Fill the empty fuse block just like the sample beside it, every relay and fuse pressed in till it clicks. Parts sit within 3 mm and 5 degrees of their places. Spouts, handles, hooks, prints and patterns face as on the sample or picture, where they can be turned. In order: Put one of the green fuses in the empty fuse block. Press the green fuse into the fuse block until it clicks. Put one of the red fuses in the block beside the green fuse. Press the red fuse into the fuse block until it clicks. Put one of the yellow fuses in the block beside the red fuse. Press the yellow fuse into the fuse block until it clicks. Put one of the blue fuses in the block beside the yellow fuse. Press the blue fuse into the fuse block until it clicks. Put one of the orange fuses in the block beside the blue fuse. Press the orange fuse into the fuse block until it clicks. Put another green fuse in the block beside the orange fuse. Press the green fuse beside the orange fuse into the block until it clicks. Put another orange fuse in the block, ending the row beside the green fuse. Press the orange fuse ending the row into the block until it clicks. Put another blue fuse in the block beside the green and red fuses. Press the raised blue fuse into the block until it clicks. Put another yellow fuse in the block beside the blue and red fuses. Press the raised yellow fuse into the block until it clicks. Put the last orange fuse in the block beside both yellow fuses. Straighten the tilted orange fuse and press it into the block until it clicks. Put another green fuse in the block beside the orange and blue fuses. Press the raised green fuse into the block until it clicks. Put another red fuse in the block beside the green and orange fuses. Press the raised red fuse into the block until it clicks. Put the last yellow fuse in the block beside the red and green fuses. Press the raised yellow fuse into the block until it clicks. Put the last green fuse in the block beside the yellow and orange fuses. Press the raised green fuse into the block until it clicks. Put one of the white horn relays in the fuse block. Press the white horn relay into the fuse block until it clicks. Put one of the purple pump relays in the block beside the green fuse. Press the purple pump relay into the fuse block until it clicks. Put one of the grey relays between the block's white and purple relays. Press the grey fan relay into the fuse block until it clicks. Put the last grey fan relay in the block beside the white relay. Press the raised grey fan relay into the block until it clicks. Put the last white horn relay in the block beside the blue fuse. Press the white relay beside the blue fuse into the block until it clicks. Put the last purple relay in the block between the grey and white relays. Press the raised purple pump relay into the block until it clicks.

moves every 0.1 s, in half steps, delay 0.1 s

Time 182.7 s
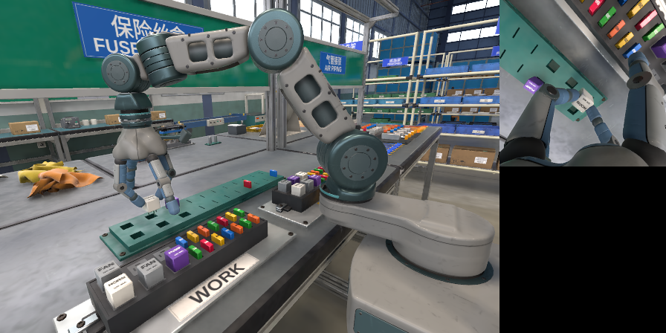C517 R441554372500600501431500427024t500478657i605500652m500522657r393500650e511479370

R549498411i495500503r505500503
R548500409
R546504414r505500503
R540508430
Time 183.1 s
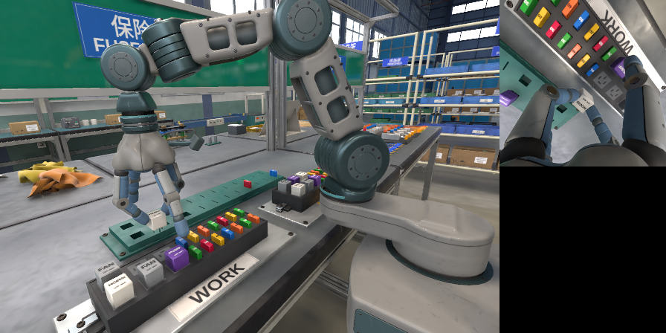C517 R451554353499600500431500427024t500478657i600500655m500522657r398500653e520474365

R528514453r504500502
R513518475
R505514491
hold
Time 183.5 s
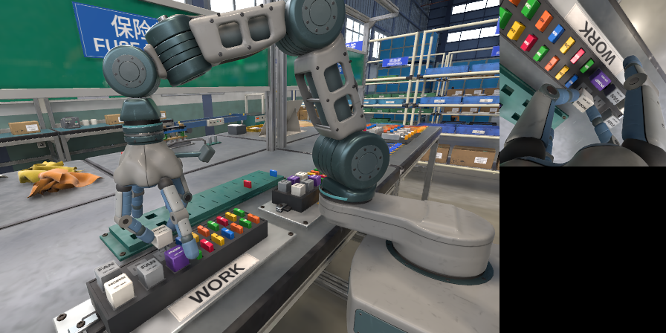C517 R456557344500600500431500427024t500478657i599500656m500522657r402500655e523472361

hold
hold
R499506502
R500512500
R500514500500498500500
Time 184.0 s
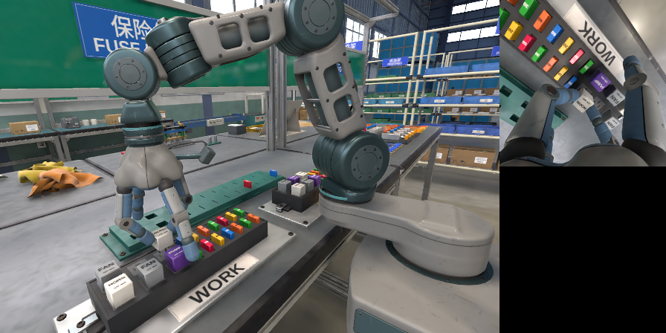C517 R456558344500600500431500427024t500478657i599500656m500522657r402500655e523472361

R500514500
R500512500
R500512500
hold
